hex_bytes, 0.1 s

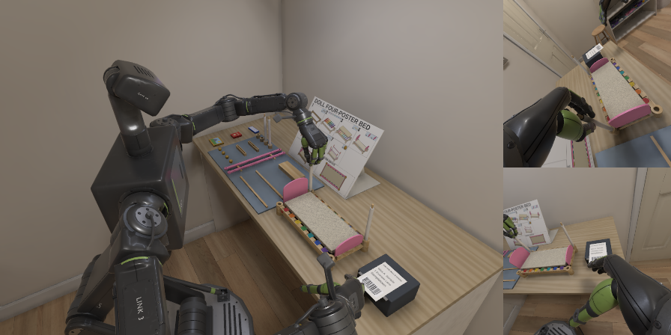R 133 659 446, -32 66 68, 94 18 28, 96, tips 15 -12 123, 21 106 124, 4 106 125, -13 107 122, -28 104 102. L 174 647 949, 0 100 -2, -54 1 84, 5, tips 16 -35 125, 24 -54 125, 6 -56 125, -10 -41 63, -21 -39 57. Base. Camera 839, -4 57 82, 100 7 0

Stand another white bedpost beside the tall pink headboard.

8008008008008008000008008008008008008008008008008008008008008008008007FB824800800800FC7800800800800800800800800800800800800800800800800800800
